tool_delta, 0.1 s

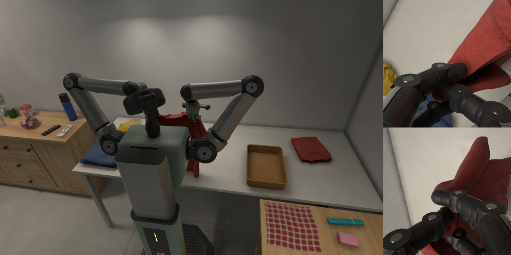R -22 706 1091, 9 90 42, -19 43 -88, 0, tips 0 -1 142, 23 -6 141, 0 15 149, -23 -7 142. L -275 701 1144, 10 90 42, 36 36 -86, 0, tips 0 1 142, 23 11 141, 0 -14 150, -23 7 141. Base. Camera 1108, -4 58 81, 100 7 0

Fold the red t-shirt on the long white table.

R500493538495500500500t500516490i500500500m500479491r500498498 L503494538497498500500t500483489i500500500m500523490r500501500 B500500500
